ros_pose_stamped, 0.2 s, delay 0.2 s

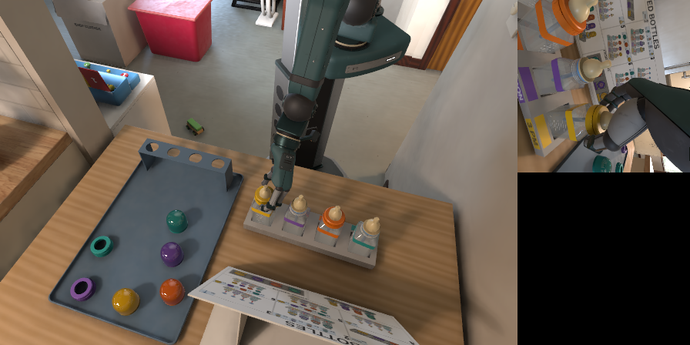R 387 -430 134, -16 -42 -90, 93 -36 1, 59, tips 15 10 124, 22 83 126, 4 84 126. Base. Camera 773 -640 812, -54 26 -80, 42 91 2
pose: {position: {x: 0.3869, y: -0.4304, z: 0.1337}, orientation: {x: 0.804, y: 0.548, z: -0.187, w: 0.132}}
gripper: {position: 0.0587}
thumb: {thumb_x: 0.0153, thumb_y: 0.0098, thumb_z: 0.1243}
index: {index_x: 0.0215, index_y: 0.0833, index_z: 0.1256}
middle: {middle_x: 0.0041, middle_y: 0.0836, middle_z: 0.1257}
base: {forward: 0.0000, left: 0.0000, turn_left: 0.000}

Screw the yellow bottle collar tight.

pose: {position: {x: 0.3868, y: -0.4291, z: 0.1322}, orientation: {x: 0.754, y: 0.586, z: -0.233, w: 0.183}}
gripper: {position: 0.0512}
thumb: {thumb_x: 0.0154, thumb_y: 0.0134, thumb_z: 0.1244}
index: {index_x: 0.0213, index_y: 0.0810, index_z: 0.1256}
middle: {middle_x: 0.0041, middle_y: 0.0815, middle_z: 0.1255}
base: {forward: 0.0002, left: 0.0000, turn_left: 0.000}
